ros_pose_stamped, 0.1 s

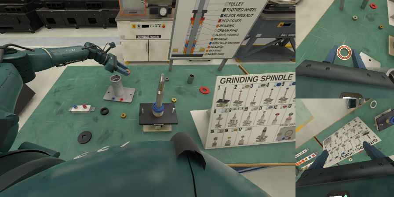R 386 -306 391, 0 0 -100, 0 100 0, 110. L 617 294 85, 33 -67 -67, -89 -45 1, 46. Base. Head 15 50. Camera 104 20 502, 62 17 -77, 26 -97 0
right_pose: {position: {x: 0.3864, y: -0.3061, z: 0.3909}, orientation: {x: 0.000, y: -1.000, z: 0.000, w: 0.000}}
right_gripper: {position: 0.1100}
left_pose: {position: {x: 0.6169, y: 0.2941, z: 0.0847}, orientation: {x: 0.778, y: -0.478, z: 0.345, w: 0.217}}
left_gripper: {position: 0.0459}
base: {forward: 0.0000, left: 0.0000, turn_left: 0.000}
head: {pan: 0.263, tilt: 0.873}

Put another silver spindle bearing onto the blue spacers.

right_pose: {position: {x: 0.3862, y: -0.3060, z: 0.3910}, orientation: {x: 0.000, y: -1.000, z: 0.000, w: 0.000}}
left_pose: {position: {x: 0.5950, y: 0.2848, z: 0.1327}, orientation: {x: 0.772, y: -0.487, z: 0.343, w: 0.221}}
left_gripper: {position: 0.0384}
base: {forward: 0.0001, left: 0.0000, turn_left: 0.000}
